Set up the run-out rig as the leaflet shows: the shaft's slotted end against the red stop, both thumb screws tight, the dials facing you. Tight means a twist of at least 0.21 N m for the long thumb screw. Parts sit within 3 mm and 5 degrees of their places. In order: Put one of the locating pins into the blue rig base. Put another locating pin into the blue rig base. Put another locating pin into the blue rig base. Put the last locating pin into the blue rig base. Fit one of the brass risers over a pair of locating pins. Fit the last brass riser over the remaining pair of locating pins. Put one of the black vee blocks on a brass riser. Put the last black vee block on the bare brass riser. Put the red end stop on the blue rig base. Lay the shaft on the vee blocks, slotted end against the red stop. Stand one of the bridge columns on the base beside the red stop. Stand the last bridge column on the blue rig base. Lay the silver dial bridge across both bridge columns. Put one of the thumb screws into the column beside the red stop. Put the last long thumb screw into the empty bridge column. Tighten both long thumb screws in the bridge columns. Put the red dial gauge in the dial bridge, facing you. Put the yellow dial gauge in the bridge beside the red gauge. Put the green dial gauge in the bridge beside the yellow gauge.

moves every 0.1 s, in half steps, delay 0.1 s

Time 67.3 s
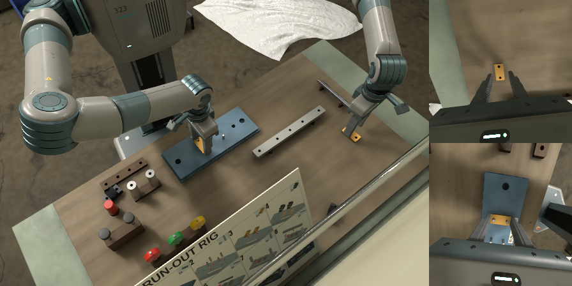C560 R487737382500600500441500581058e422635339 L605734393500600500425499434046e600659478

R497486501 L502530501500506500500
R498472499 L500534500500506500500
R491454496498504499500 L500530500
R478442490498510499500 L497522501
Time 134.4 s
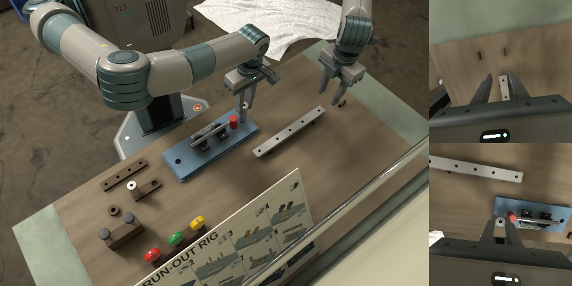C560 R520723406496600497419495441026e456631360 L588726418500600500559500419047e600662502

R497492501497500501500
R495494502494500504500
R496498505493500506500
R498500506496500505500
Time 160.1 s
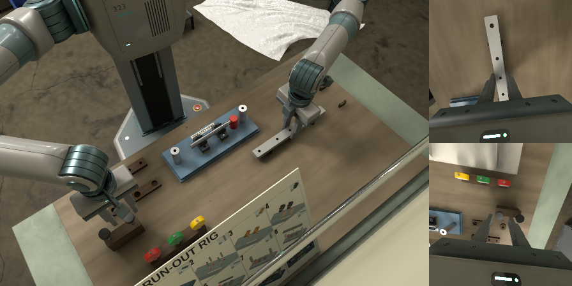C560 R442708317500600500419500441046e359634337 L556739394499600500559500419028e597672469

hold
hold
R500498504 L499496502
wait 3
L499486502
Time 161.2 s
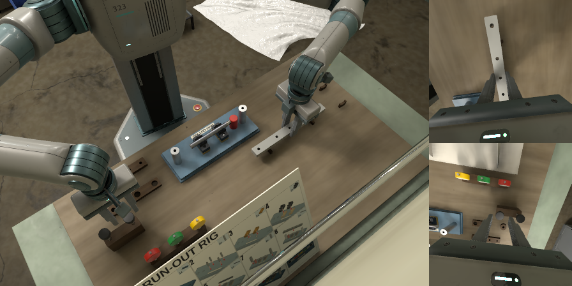C560 R442708317500600500419500441046e359634337 L554733394500600500559500419028e597670467

L411444492
L397444490
L392446491
L390446490
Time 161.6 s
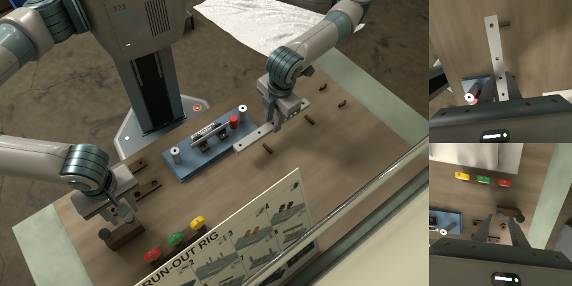C560 R442708317500600500419500441046e359634336 L536724392500600500559500419028e593667454

L390448490
L390452490
L388460489
L388468489
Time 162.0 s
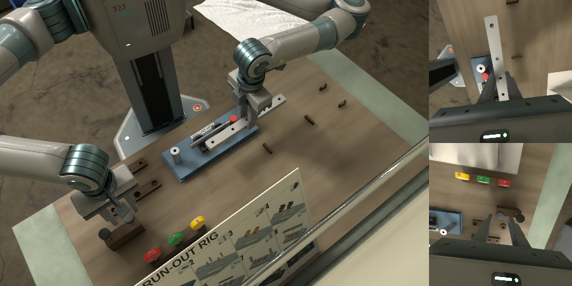C560 R442708317500600500419500441046e359634336 L516716389500600500559500419028e585663436

L388478491e435480407
R499498502 L398486491
L415494493
L444504496
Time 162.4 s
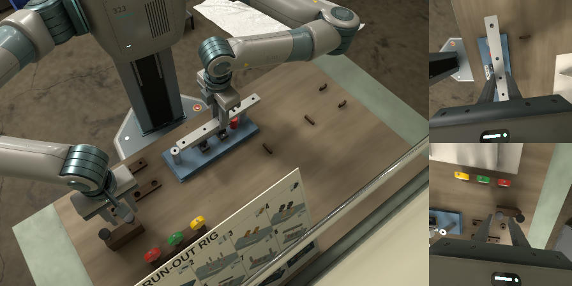C560 R442708317500600500419500441046e359635337 L497713387500600500559500419028e574660421

L470518501
L489524502
L497520503
L499510502
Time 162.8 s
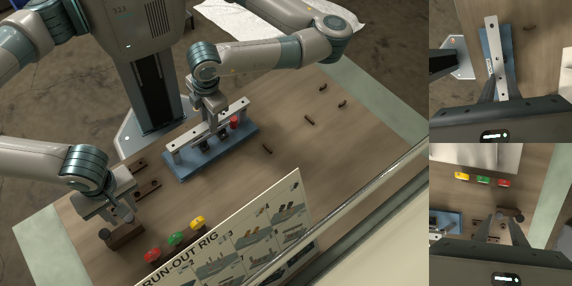C560 R442708317500600500419500441046e359635337 L493717387500600500559500419028e571663418

hold
L501498503
hold
hold
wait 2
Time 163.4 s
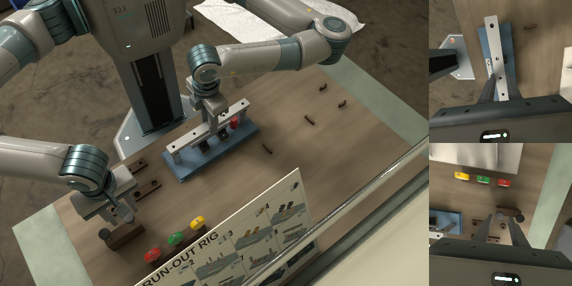C560 R442708317500600500419500441046e359635337 L493718387500600500559500419028e571663418

L500498504
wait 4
L502498501
L502500501
L502504501
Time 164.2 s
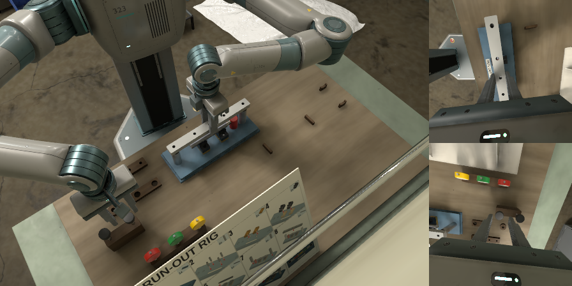C560 R442708317500600500419500441046e359635337 L494718387500600500559500419028e571664418

L500506500
L499506502
L499506502
L501504503
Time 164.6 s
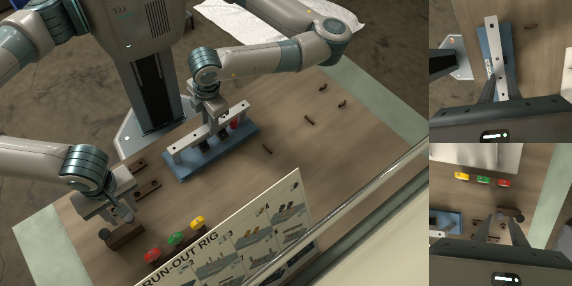C560 R442708317500600500419500441046e359635337 L494720387500600500559500419028e571665418

L501506503
hold
L501496503
hold
hold
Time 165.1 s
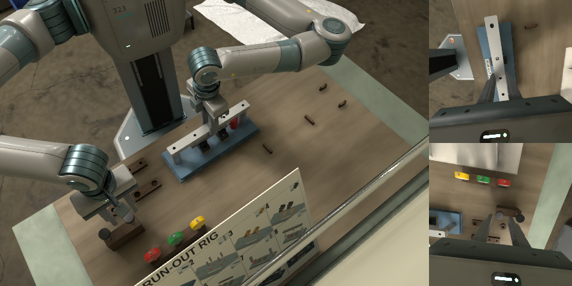C560 R442708317500600500419500441046e359635337 L494720387500600500559500419028e571665418

hold
hold
hold
R502510505 L499498502500500500515
R504522506
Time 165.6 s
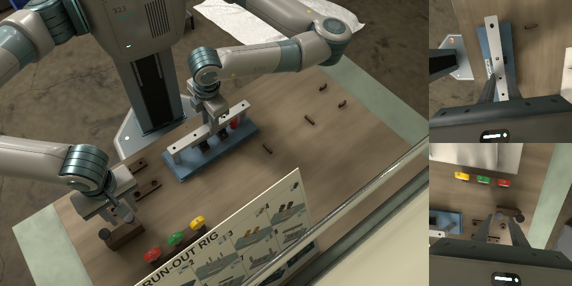C560 R442708317500600500419500441046e359635337 L494720387500600500559500419028e571665418

R504536506 L499486502
R502542505 L503472503
R500536504 L511454511
R500526504e503510497 L524446520e523448524
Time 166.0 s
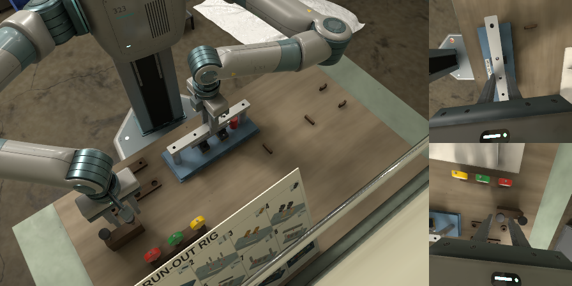C560 R442715317500600500419500441046e359638336 L494717387500600500559500419030e572662419

R500514504e505506498 L551458541e546442554
R501504503500500500472 L579474558e568458586
L594486572500500500500
L601488577
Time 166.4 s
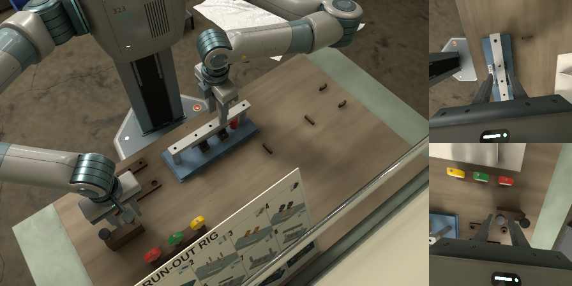C560 R442718317500600500419500441028e360639336 L504710394500600500559500419043e582654432

R501498503 L601490577
L601490577
L599490576
L600488575
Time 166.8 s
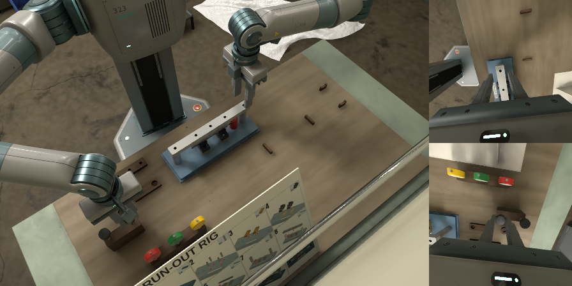C560 R442718317500600500419500441028e360639335 L523708408499600499558500419043e595654457

L600490575
L602490575
L599490576
L599488576
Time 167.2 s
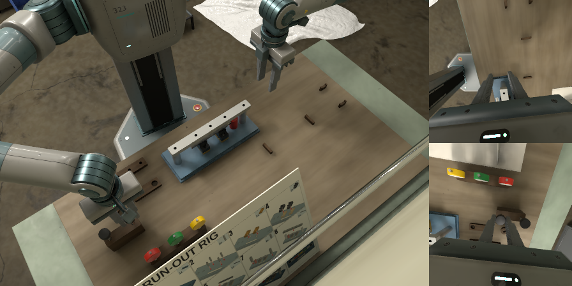C560 R442718317500600500419500441028e360639335 L541707421499600500558500419043e601656485

L600488575
L600490575
L596490573
L589490568
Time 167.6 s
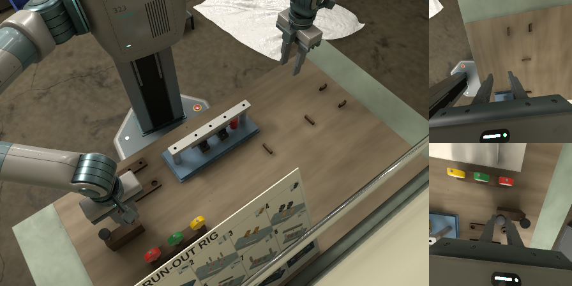C560 R442718317500600500419500441028e360639335 L560705435499600500558500419043e599656511

L576494559
L559500546
L536508529
L518514513
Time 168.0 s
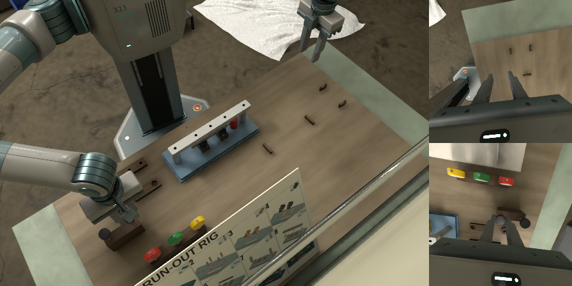C560 R443718317500600500419500441028e360639335 L573705445499600500558500419043e595657526

hold
L499504502
hold
hold
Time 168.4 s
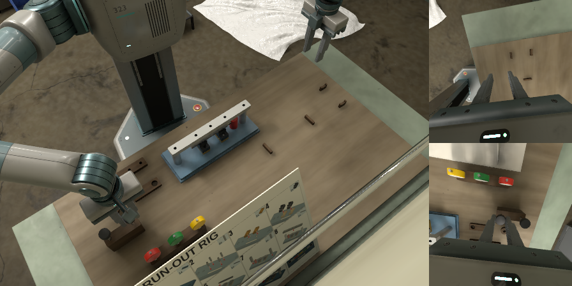C560 R443718317500600500419500441028e360639335 L575707446500600500558500419043e595657527

hold
hold
hold
L496498499
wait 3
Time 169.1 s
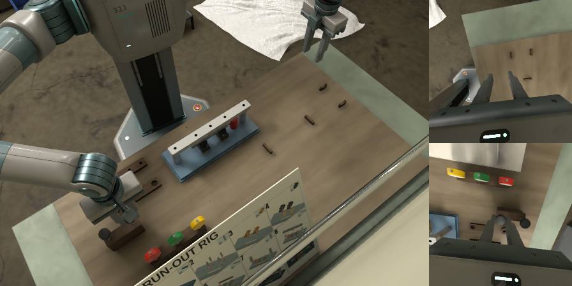C560 R443718317500600500419500441028e360639335 L575707445500600500559500419043e595657526

R499486502
R499472502
R499456502
R499448504
R499442504
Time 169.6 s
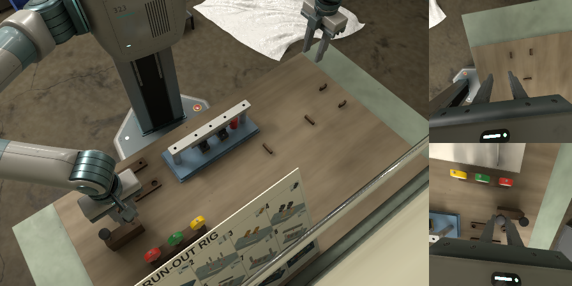C560 R443713317500600500419500441028e360636336 L575707445500600500558500419043e595657526

R499440502
R499440502
R500442504
R510446514
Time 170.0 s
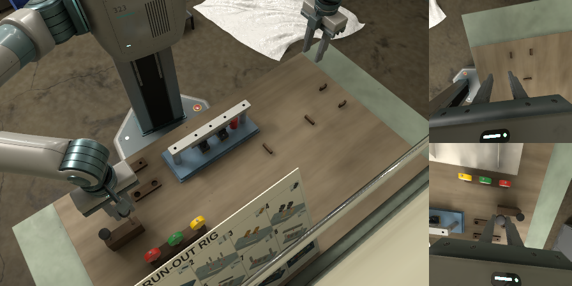C560 R443702317500600500419500441028e360632337 L575707445500600500559500419043e595657526

R522452528e520470503
R542464552e539468500
R559474574e555470497
R573480588e568472496
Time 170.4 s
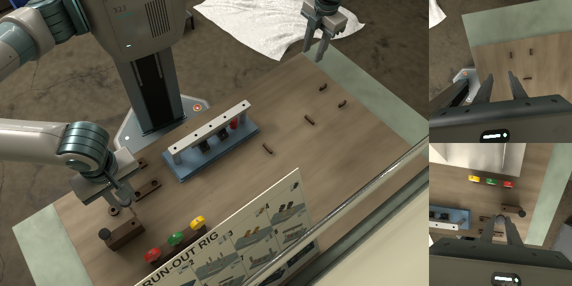C560 R448695324500600500419500441028e365626337 L575707445500600500559500419043e595657526

R578482594e576472497
R579482595e582472499
R579480595e587470503
R579480595e590470506
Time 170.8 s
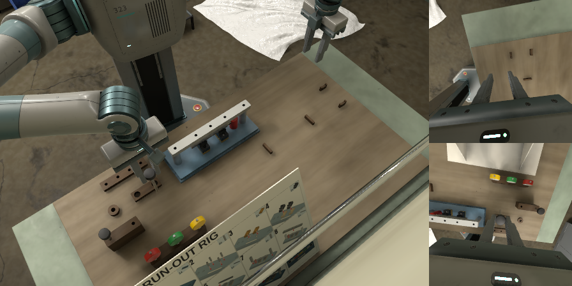C560 R463691340500600499419499441028e380620337 L575707445500600500559500419043e595657526

R577480596
R577482596
R577482596
R579484595e600472525
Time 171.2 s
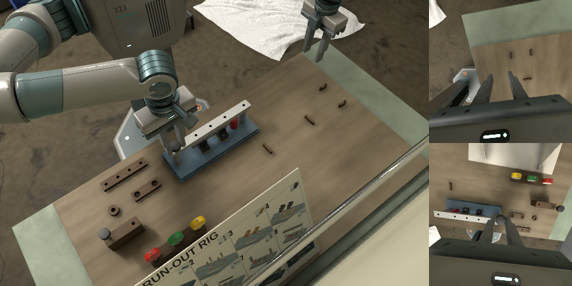C560 R478688358500600500419500441028e397615340 L575707446500600500559500419043e595657526

R579484595
R579488596
R579492596
R579494595e603484544
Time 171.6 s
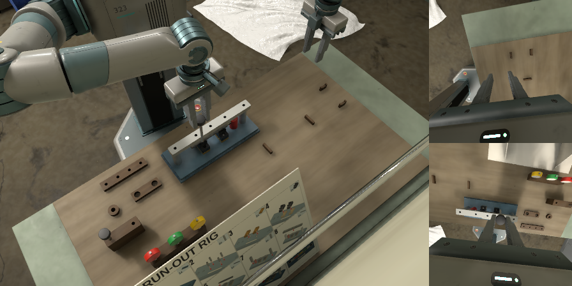C560 R493686375500600500419500441028e416610346 L575707446500600500559500419043e595657526

R579492595
R578492594
R576492593
R568494586
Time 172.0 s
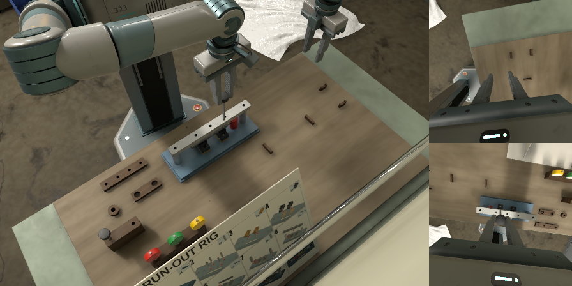C560 R508685393499600500419499441028e435608356 L575707446500600500559500419043e595657526

R559498574e574496552
R540510552
R523522530
R508526512
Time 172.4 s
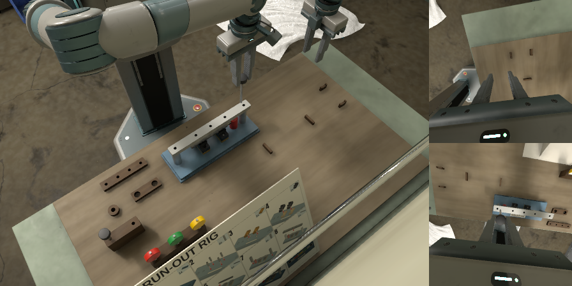C560 R518686405500600500419500441028e445608363 L575707446500600500559500419043e595657526

R500522504
R497512501
hold
hold
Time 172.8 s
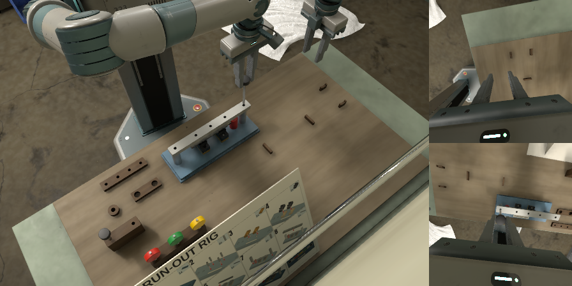C560 R519690406500600500419500441028e446610363 L575707445500600500558500419043e595657526

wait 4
R496498500
hold
hold
hold
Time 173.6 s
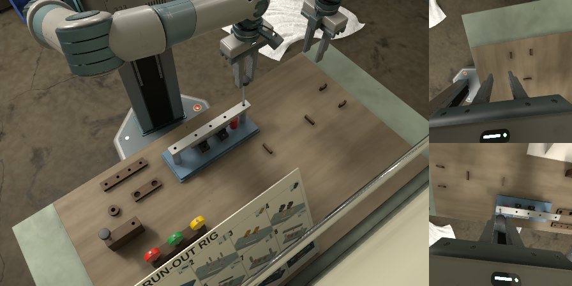C560 R519690405500600500419500441028e446610363 L575707446500600500559500419043e595657526

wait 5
R497500501
R497502501
R498506499
R498508499
R497510501
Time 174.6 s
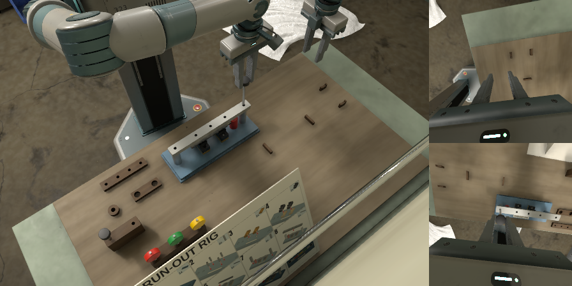C560 R519691405500600500419500441028e446610362 L575707446500600500558500419043e595657526

R497510501
R497510501
R497510501
R496510500
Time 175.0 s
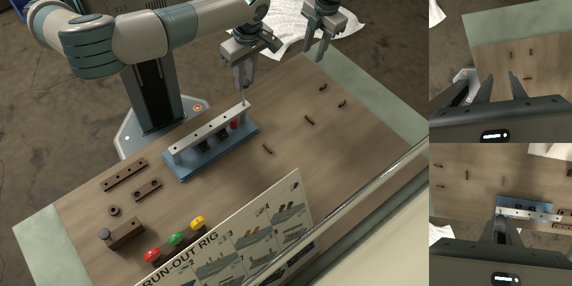C560 R519693405500600500419500441028e447611362 L575707446500600500558500419043e595657526

R496510500
R496508500
R494508500
R494508500
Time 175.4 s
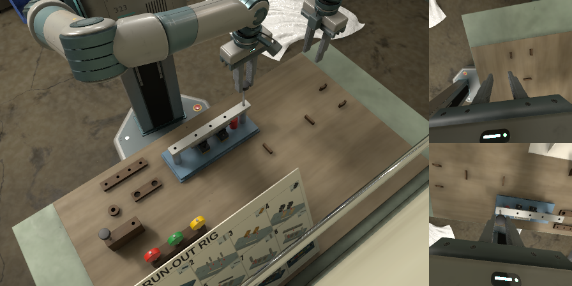C560 R519695405500600500419501441028e447612361 L575707446500600500559500419043e595657526

R496510500
R496510500
R497508501
R497506501
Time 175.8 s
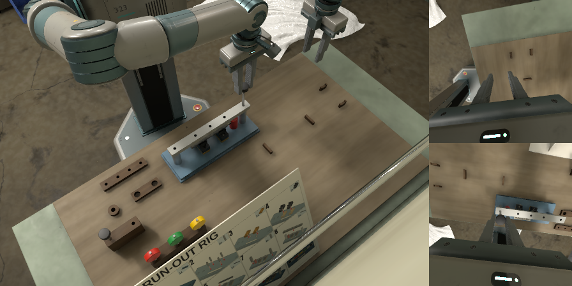C560 R519697405500600500419500441028e447614361 L575707446500600500559500419043e595657526

hold
hold
hold
R496508500
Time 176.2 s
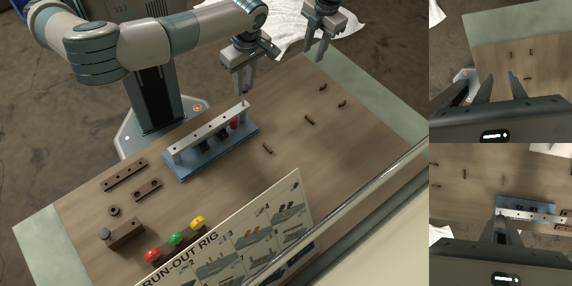C560 R519698405500600500419500441028e447614361 L575707446500600500558500419043e595657526

R496522500
R496538500
R497548501e515522499
R497550501
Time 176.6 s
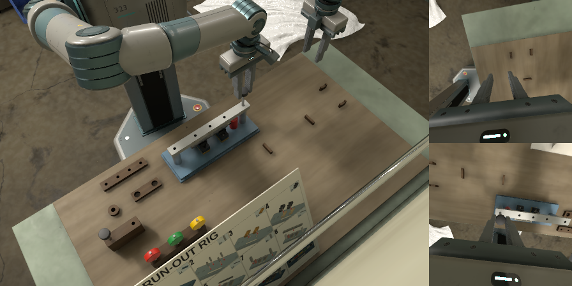C560 R519704405500600500419500441028e449617360 L575707445500600500559500419043e595657526

R497548501
R497538501
R497528501
R496518500
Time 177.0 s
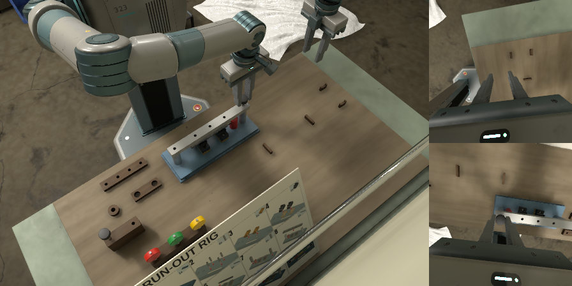C560 R519712405500600500419500441028e450621360 L575707446500600500559500419043e595657526

R496512500
hold
hold
hold
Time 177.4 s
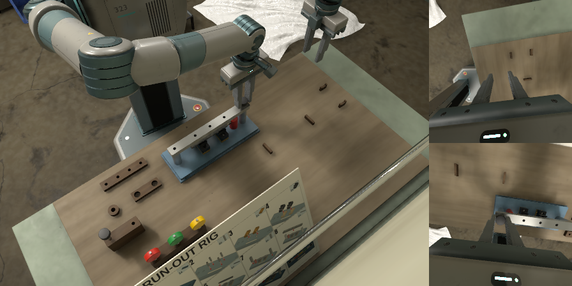C560 R519714406500600500419500441028e451622359 L575707446500600500559500419043e595657526

hold
R496498500
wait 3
R496498500500500500516
hold
hold
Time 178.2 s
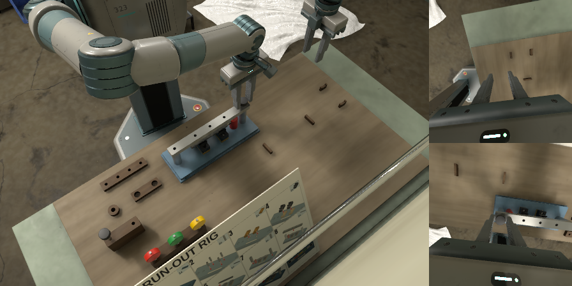C560 R518714405500600500419500441044e451622359 L575707445500600500558500419043e595657526

hold
R499494502
R497482501
R495468496
R485454488
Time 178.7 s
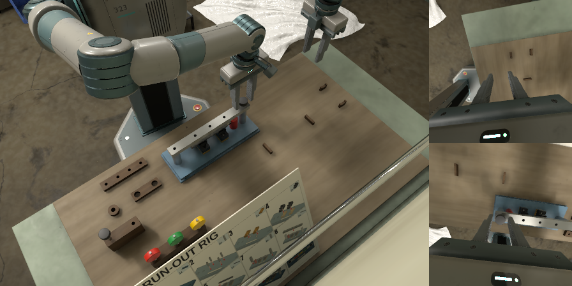C560 R519712405500600500419500441044e450620359 L575707445500600500558500419043e595657526

R470452471
R447466448
R428484425e422490453
R416496412
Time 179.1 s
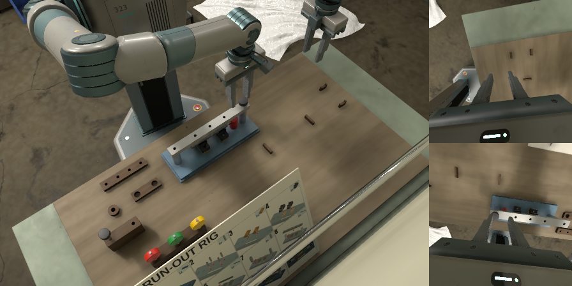C560 R513705399500600500419500441044e440617354 L575707446500600500559500419043e595657526

R413498409499500502503
R413500409499500502500
R412500411
R412498411e395506462
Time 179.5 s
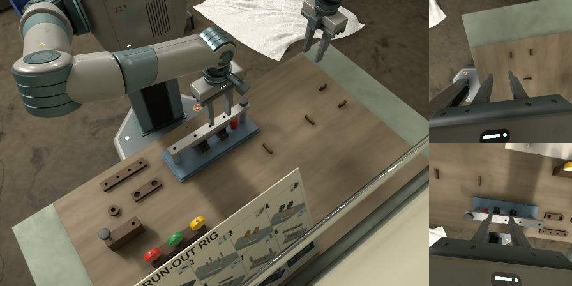C560 R497705382500600500419500441047e420618344 L575707445500600500558500419043e595657526

R413498409
R413498409
R413498409
R413500409e396516482 L497498501
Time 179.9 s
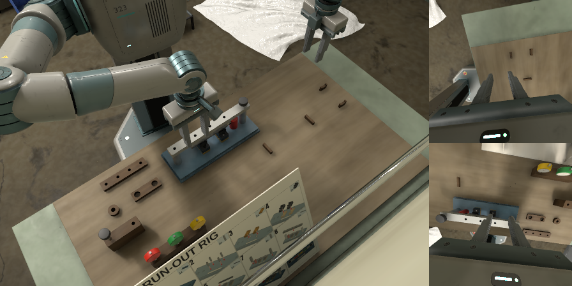C560 R482705365500600500419500441047e400620338 L575707446500600500559500419043e595657526

R413498409e397514489
R413498409e400516492
R412498411e403520495
R413500409e408522499
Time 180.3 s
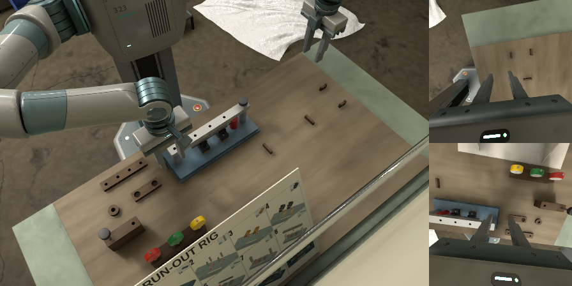C560 R466705348500600500419500441047e380623336 L575707446500600500559500419043e595657526

R413500409e413522503
R413498409e418522507
R414498411e422522509
R413498409e430522510
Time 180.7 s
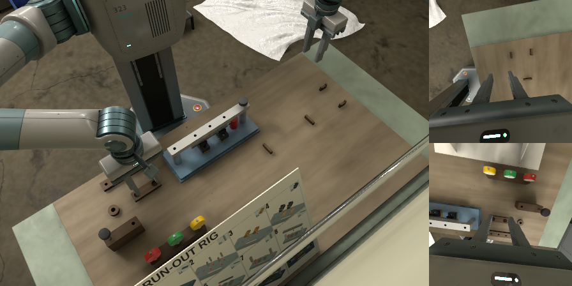C560 R450705331500600500419501441047e364628337 L575707446500600500558500419043e595657526

R415498410e438520511
R418498413e444520511
R425500422e456520509
R436504437e467516507
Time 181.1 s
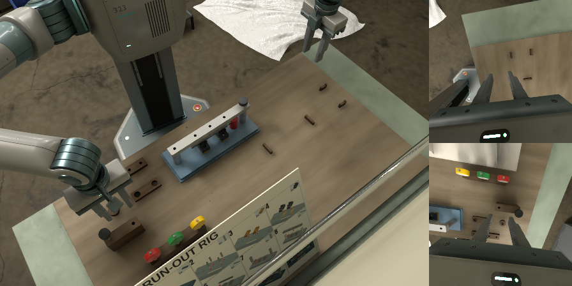C560 R435705315500600500419501441047e353631339 L575707446500600500559500419043e595657526

R451510454e479512505
R472514472
R488514487
hold
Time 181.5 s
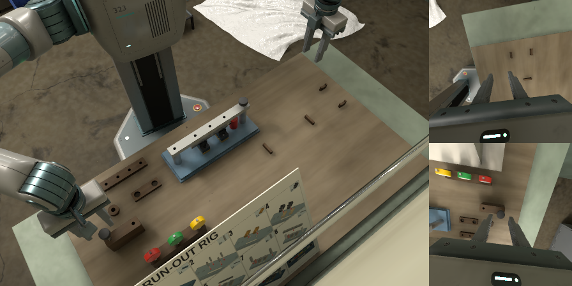C560 R428707307500600500419500441047e349633340 L575707446500600500559500419043e595657526

hold
hold
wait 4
R499500502
R500500504
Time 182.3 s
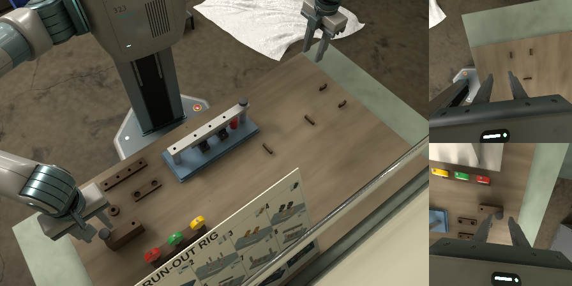C560 R428708306500600500419500441047e349634340 L575707446500600500559500419043e595657526

hold
R499498502
hold
hold
R499510502
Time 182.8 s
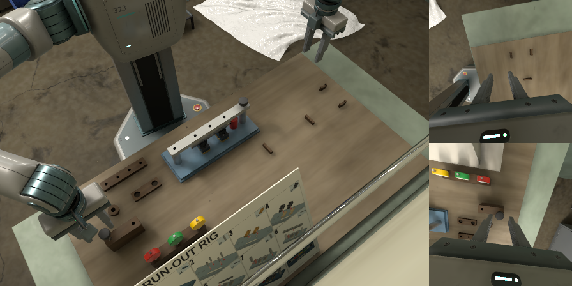C560 R428708306500600500419500441047e350634340 L575707446500600500558500419043e595657526

R500524504
R500538504
R500542504
R499536502
